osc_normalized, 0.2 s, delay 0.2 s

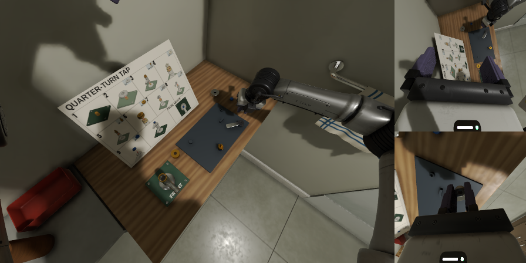R 591 -231 79, 22 6 -97, -23 -97 -11, 19. L 530 103 518, 48 -54 -69, -87 -42 -27, 94. Base. Head -4 62. Camera 224 -5 574, 47 -4 -88, -8 -100 0

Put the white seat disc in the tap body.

[-0.180, 0.229, 0.058, 0.003, -0.042, 0.048, 1.00, 0.000, 0.000, 0.000, 0.000, 0.000, 0.000, -1.00, 0.000, 0.000, 0.000, 0.000, 0.000]
